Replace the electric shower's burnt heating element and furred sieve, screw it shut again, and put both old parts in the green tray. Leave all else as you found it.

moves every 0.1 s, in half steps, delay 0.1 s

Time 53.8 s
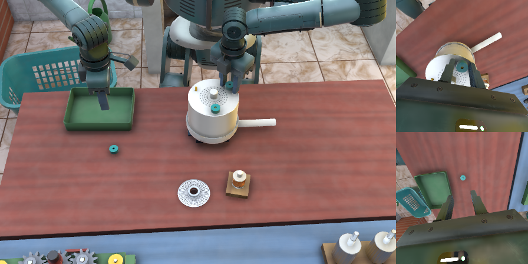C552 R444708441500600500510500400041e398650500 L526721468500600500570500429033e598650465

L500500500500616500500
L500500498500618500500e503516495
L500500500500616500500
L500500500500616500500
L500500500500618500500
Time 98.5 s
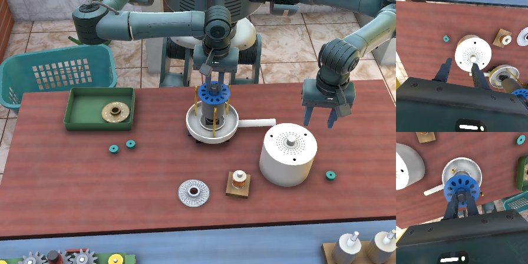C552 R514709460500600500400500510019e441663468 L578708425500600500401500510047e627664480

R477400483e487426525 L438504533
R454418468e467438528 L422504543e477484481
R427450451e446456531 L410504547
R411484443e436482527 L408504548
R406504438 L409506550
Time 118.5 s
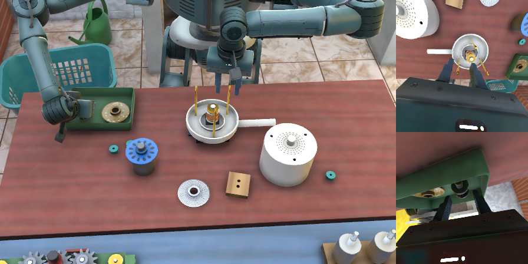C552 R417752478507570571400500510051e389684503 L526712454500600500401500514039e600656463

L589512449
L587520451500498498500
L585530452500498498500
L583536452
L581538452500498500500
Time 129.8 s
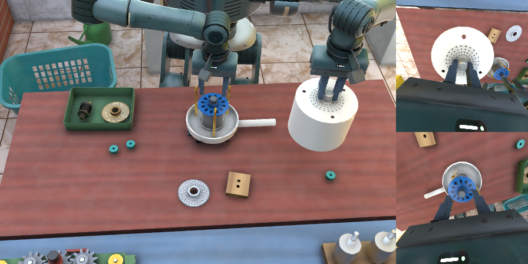C552 R513713454500600500400500508049e440654470 L578684425500600500401500512021e623655479

R475502391500492500500
R475514391498492500500
R477534399498492500500e524524488
R478556405498492500500e529534485
R480572414498492500500
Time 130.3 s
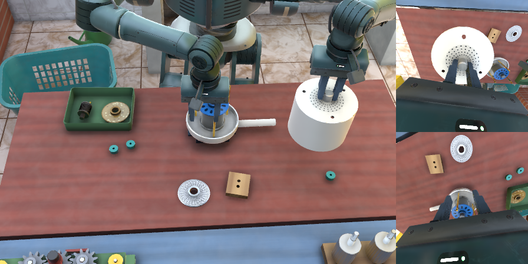C552 R506716427500600500400500501049e444661467 L578684425500600500401500512021e623655479

R482582422498492500500
R483588428498492500500
R488594437498492500500
R491600453498492500500
R495602468498492500500
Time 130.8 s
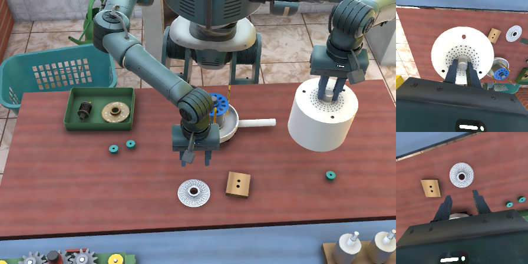C552 R501738408500600500400500494049e453676464 L578684425500600500401500512021e623655479

R498584482498494500500
R498556492498496500500
R501528498
hold
hold
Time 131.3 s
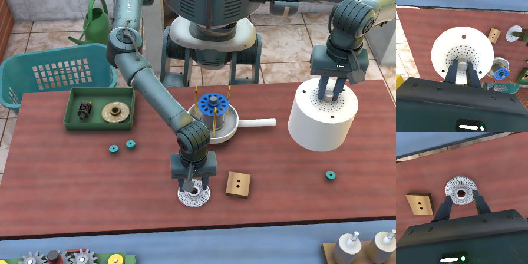C552 R501753405499600500400499490049e457684464 L578684425500600500401500512021e623655479

R500502500
R501516504
R502534508
R502538508
R501530504
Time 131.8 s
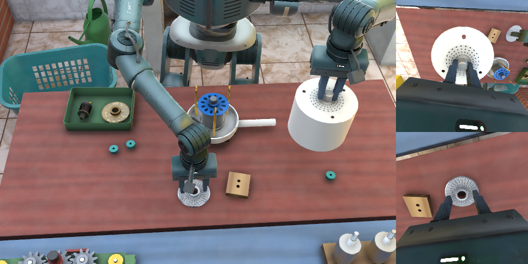C552 R501758406499600500400499490049e457687464 L578684425500600500401500512021e623655479

hold
R502504500
hold
R500500502500498498478
hold
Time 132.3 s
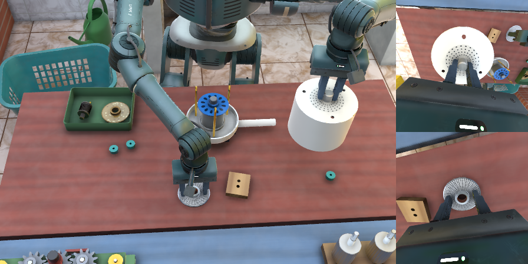C552 R501761406499600500400499490049e458688465 L578684425500600500401500512021e623655479

R500500500500500500500
hold
R500500500
hold
R498500500500500500495
hold
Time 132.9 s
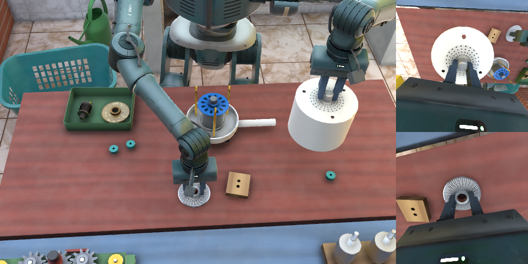C552 R501761406500600500401500490030e457688465 L578684425500600500401500512021e623655479

hold
hold
hold
R500476500
R500448500
R501416504
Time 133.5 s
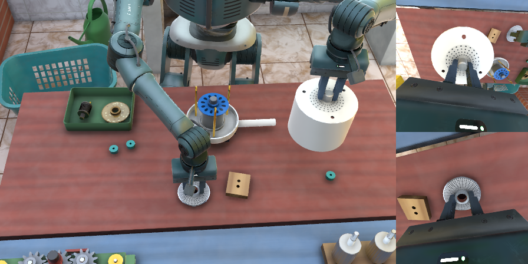C552 R501756406500600499401500490030e456685464 L578684425500600500401500512021e623655478

R502398510
R505390521
R508396535
R512404553
R515408564
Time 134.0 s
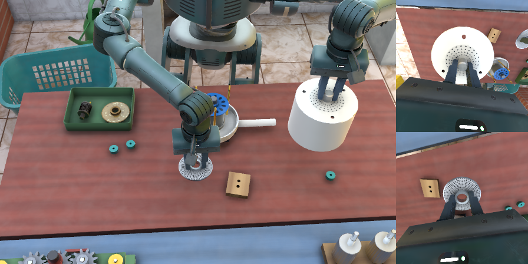C552 R503729413500600499401500490030e449670465 L578684425500600500401500512021e623655479

R517414572e469438515
R518420576
R520434588
R523452597
R524476605
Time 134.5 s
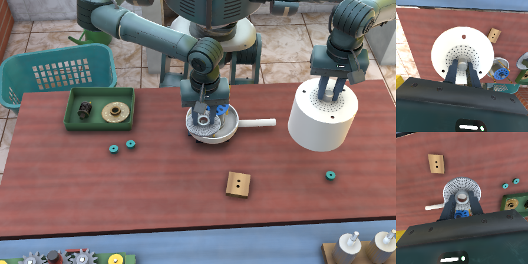C552 R508711434500600499401500490030e441657469 L578684425500600500401500512021e623655479

R525492607
R525506609
R523516599e503488503
R515540566e506502499
R507556529
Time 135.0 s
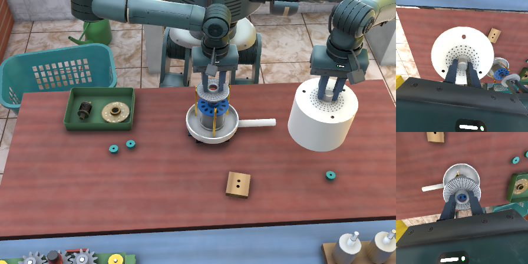C552 R514714459500600499401499490030e440653470 L578684425500600500401500512021e623655478

R503552505
R502534500502500500500
R500514500
hold
hold
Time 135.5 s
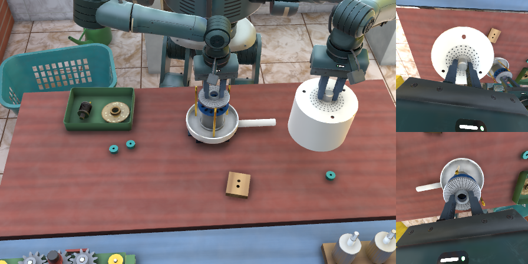C552 R514721460500600500401500490030e441657469 L578684425500600500401500512021e622655478

R500500500
hold
R500502500
R500504500
R500508500
R500510500
R500510500
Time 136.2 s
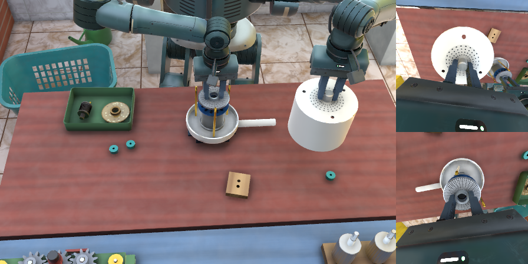C552 R514723460500600500401500490030e441658469 L578684425500600500401500512021e622655478

R500508500
R500510500
R500510500
R500510500
R500508500
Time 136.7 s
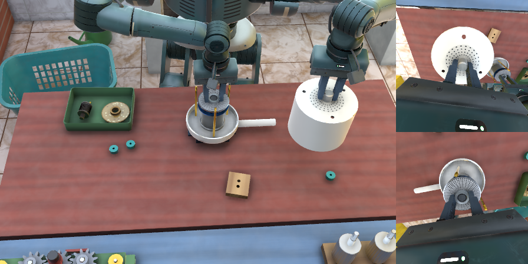C552 R514725459500600500401500490030e441660468 L578684425500600500401500512021e622655478

R500508500
R500508500
R500506500
hold
R500500500
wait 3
